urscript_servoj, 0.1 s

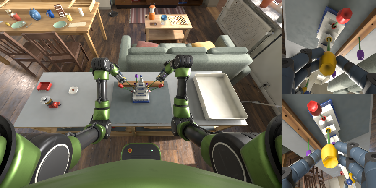R joints 0 18 110 12 -91 -147, 592 -133 1113, -2 50 -87, -94 28 18, 17, tips 0 -18 145, 12 17 146, -12 16 147. L joints -1 16 110 9 -89 -146, 587 126 1099, -1 -48 -88, 93 31 -17, 18, tips 0 18 145, 12 -16 146, -12 -18 146. Torso joints 745. Base. Head 0 60. Camera 101 0 1734, 49 0 -87, 0 -100 0
servoj([0.0068, 0.3153, 1.9119, 0.2054, -1.5801, -2.5693]) # right
rq_move(220) # right
set_thumb([0.000, -0.018, 0.145]) # right
set_index([0.012, 0.017, 0.146]) # right
set_middle([-0.012, 0.016, 0.147]) # right
servoj([-0.0212, 0.2811, 1.9206, 0.1562, -1.5462, -2.5425]) # left
rq_move(219) # left
set_thumb([0.000, 0.018, 0.145]) # left
set_index([0.012, -0.016, 0.146]) # left
set_middle([-0.012, -0.018, 0.146]) # left
set_torso([0.745])
set_base([0.000, 0.000, 0.0000])
set_head([-0.0023, 1.0524])

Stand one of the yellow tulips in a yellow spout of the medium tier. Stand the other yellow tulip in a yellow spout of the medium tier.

servoj([-0.0057, 0.2914, 1.8855, 0.2103, -1.5303, -2.5713]) # right
rq_move(250) # right
set_thumb([0.000, -0.005, 0.139]) # right
set_index([0.012, 0.006, 0.142]) # right
set_middle([-0.012, 0.003, 0.142]) # right
servoj([-0.0188, 0.2620, 1.8958, 0.1786, -1.5015, -2.5369]) # left
rq_move(249) # left
set_thumb([0.000, 0.005, 0.139]) # left
set_index([0.012, -0.006, 0.143]) # left
set_middle([-0.012, -0.007, 0.143]) # left
